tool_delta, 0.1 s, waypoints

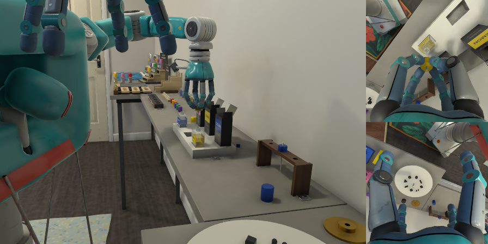R -86 -3 298, 0 100 0, 15 0 99, 126, tips 0 -73 123, 72 0 123, 0 72 123, -72 0 123. L 48 168 852, 0 100 0, -22 0 98, 15, tips 0 14 122, 14 0 123, 0 -15 123, -14 0 123. Base. Camera 321, 0 25 97, 100 -1 0

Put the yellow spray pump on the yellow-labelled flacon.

R499499500 L499499530500500501486t500485491i475500485m500523486r525500485 B500500500
